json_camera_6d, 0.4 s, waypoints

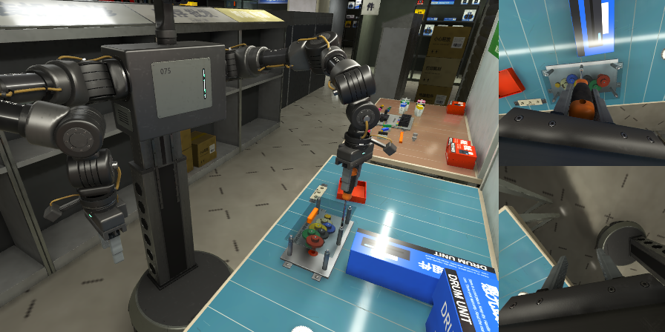R -311 190 680, -1 89 45, -70 -33 63, 55. L 287 52 860, -1 90 44, -76 28 -59, 33. Base. Camera 661, 2 -89 -45
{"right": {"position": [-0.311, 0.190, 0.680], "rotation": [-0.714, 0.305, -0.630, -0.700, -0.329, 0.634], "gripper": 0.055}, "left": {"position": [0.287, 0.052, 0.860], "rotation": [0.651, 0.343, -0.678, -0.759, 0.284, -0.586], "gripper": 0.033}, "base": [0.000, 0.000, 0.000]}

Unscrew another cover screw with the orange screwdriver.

{"right": {"position": [-0.312, 0.190, 0.680], "rotation": [-0.714, 0.305, -0.630, -0.700, -0.328, 0.635], "gripper": 0.055}, "left": {"position": [0.287, 0.050, 0.860], "rotation": [-0.171, 0.433, -0.885, -0.985, -0.089, 0.146], "gripper": 0.001}, "base": [0.000, 0.000, 0.000]}
